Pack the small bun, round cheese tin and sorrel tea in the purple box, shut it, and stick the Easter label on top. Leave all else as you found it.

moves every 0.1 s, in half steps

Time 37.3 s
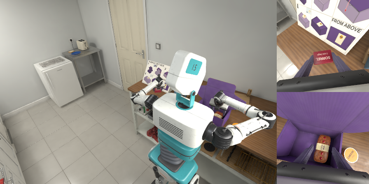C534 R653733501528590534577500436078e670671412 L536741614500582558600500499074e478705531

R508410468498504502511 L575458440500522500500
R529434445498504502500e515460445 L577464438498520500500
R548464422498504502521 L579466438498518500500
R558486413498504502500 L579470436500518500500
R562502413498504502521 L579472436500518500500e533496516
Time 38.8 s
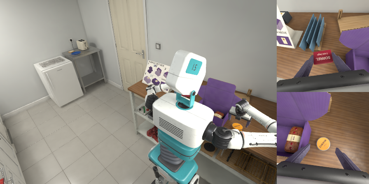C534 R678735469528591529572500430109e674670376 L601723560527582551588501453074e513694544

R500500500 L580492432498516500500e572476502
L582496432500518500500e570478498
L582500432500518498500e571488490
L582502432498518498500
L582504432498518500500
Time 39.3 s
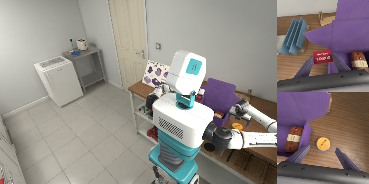C534 R678735469528591529572500430109e674670376 L621722543534582546581500441074e534690542

L580506432500518500500
L580510430500518498500
L573512436500516498500
L546506460500510498500
L515502487
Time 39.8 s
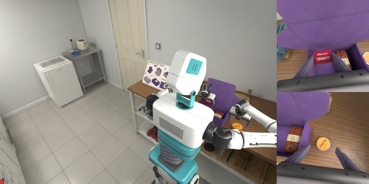C534 R678735469528591529572500430109e674670376 L641724527540582541571500430074e550690534

hold
hold
hold
hold
L504526506
L509554512
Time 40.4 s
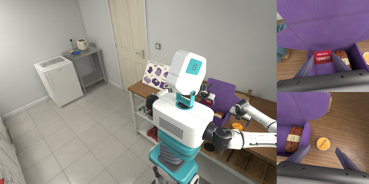C534 R678735469528591529572500430109e674670376 L641725527541582541571500430074e550692534

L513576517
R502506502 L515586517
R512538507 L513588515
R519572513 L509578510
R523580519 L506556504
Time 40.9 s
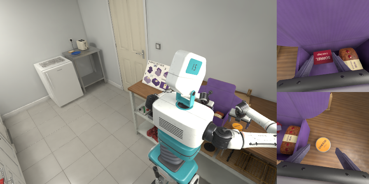C534 R680740470528591529572500430109e674674378 L644747531540582541571500430074e548701532

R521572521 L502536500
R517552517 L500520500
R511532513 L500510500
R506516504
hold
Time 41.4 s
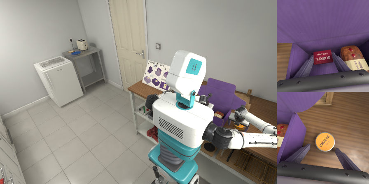C534 R684755475528591529572500430109e674679382 L645754532541582541571500430074e547703531

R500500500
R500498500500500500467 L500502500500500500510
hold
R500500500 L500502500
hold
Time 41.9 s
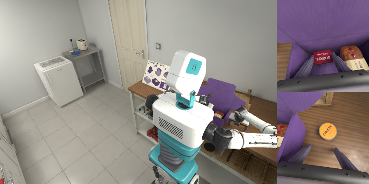C534 R684755475528591529572500430089e674679382 L645754531541582541571500430074e547703531

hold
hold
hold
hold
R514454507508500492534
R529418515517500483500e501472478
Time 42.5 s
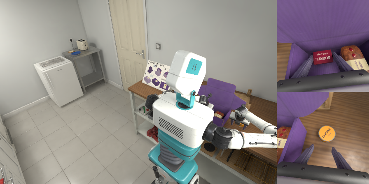C534 R686749476532589533572500430076e674678381 L645754531541582541571500430084e547703531

R547442528521500479500
R558492543521500481500
R556534545513500489500
R540554538
R525546527502500498500
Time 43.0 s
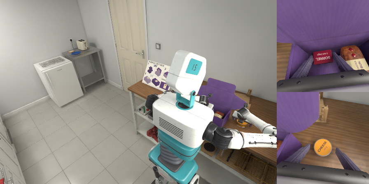C534 R699752486541580543572500430110e674680383 L645754531541582541571500430084e547703531

R515530517
R508516506
hold
hold
R500500500500500500466
hold
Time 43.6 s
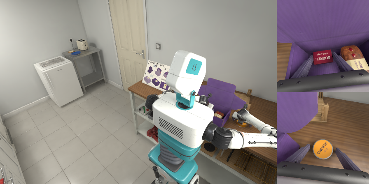C534 R700755487542580543572500430110e674683385 L645754531541582541571500430084e547703531

hold
hold
hold
hold
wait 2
L494464496
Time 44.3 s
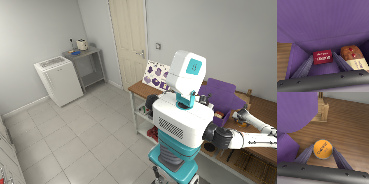C534 R700755487542580543572500430079e674683385 L645754531541582541571500430084e547703531

L491428490
L489406487500502500500
R498496498 L487404485500506502500
R494472494 L489416485500518504500
R489440487e505466482 L493436486500530506500
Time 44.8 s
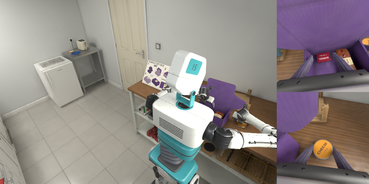C534 R700754487542580543572500430079e674682384 L642733528542582540568500427084e547694535

R475418481498500500500 L489448489500536506500
R463412474498500502500 L484450495500538506497
R449412481498500504500 L480450503500536506500
R438418491 L473452511500536508500
R427432512498500502500 L469452518500536508490
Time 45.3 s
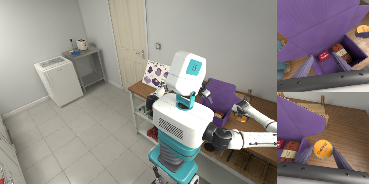C534 R689730482540581542572500430079e674672379 L637717527548585523536504407081e540686541

R418448530498502502500 L465452524500536506484
R414466546496502502500e498478580 L463454528500536506500
R415478558496500502500e493480590 L460454534500538506491
R421490564498500504500e485486595 L460456540500538506500
R422498568e479494595 L460462544500536506492
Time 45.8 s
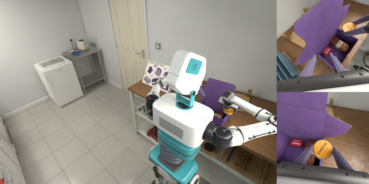C534 R666722494539583539571500430079e673667400 L626704536548587505502505400056e528679546

R426504572e471496597 L462466546500536506500
R428506576500500502500 L466466546500536506493
R432506579498500502500 L472474547500536508500
R436506579 L477478551502536506497
R436508581500498502500 L485486549502538506500
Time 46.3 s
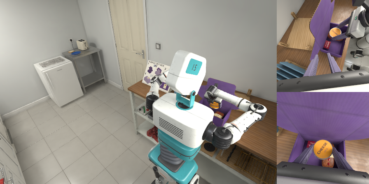C534 R647723515538584538571500429079e662667427 L618696549542590489467504406038e525674546

R442506575500498502500 L492492548502538506500
R466502546 L502500546502536506500
R489498515 L510504545502536506500
L516506539502534506500
L520510533502530506500
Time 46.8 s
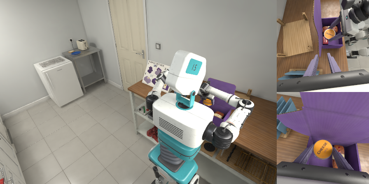C534 R639724526537585538571500430079e654667437 L618696561531592476437501423038e539666543

R500500500 L515510525502522504500
L507506512
hold
hold
R502504502
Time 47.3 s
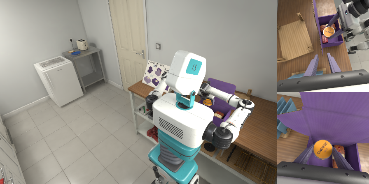C534 R639724526537585538571500430079e654667437 L620697564527593473429500429038e547661538

R508534508500502500500
R513566515
R513586515
R509584510
R502564504
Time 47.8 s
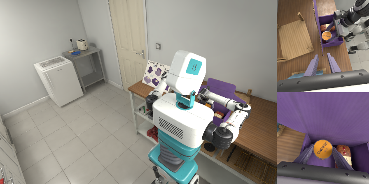C534 R642741529537585537571500429079e653676438 L620698565527593473430500429038e547661538

R500538500
R500518500
R500510500500500500509
hold
hold
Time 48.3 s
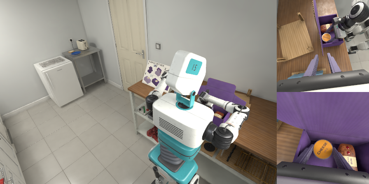C534 R642747529538585538571500429079e652680439 L620697564527593474430500429038e547661538

hold
hold
hold
hold
hold
R496464494
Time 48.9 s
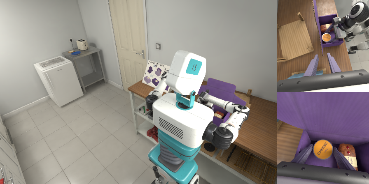C534 R642747529537585537571500429088e652680439 L620697564527593473430500429038e547661538

R493428490
R489406487500498500500e510444495
R487404485498494500500
R495418480496482500500
R505438474496470500500
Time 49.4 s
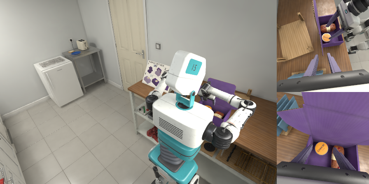C534 R639725525535585539575499434088e656667435 L620697565527593473430500429038e547661538

R516450469496464500500
R524454463494464502495
R532456458494464502500
R538458454494464500487
R547460448494464500500
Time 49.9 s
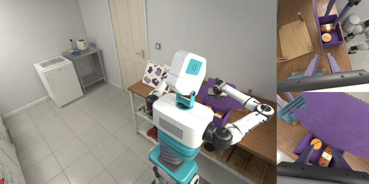C534 R648711513519587545594497467075e667662418 L620697564527593473430500429038e547661538

R553460447496464502491
R557462447496462502500
R561466445494462500491
R565468447494464500500
R567470449494464500491
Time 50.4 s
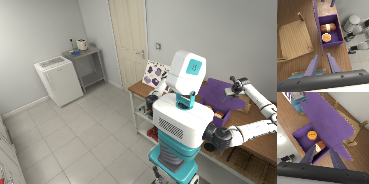C534 R664700498502589545600497502049e673662398 L620697564527593473430500429038e547661538

R567474451494462500500
R566478455494462500493
R564484463496464500500
R562488469496464498497
R559492477494462498500
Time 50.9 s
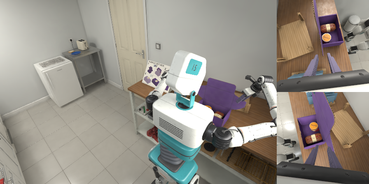C534 R682696487487591540593498536038e674662392 L620697564527593474430500429038e547661538

R557494485494462498500
R552502497494464498500
R546506504496464500500
R537510512496468500500
R531512518496472498500
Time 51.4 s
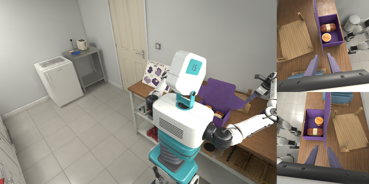C534 R694696488474592530576500565038e670659408 L620697564527593474430500429038e547661538

R523510517496478496500
R512506509498488496500
hold
hold
hold
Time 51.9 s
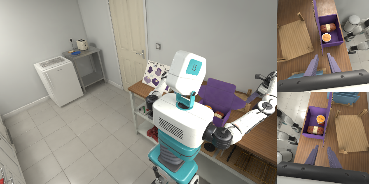C534 R696697489473593527571500571038e665656418 L620697564527593474430500429038e547661538

hold
R500500502
R500500502
hold
R500500502
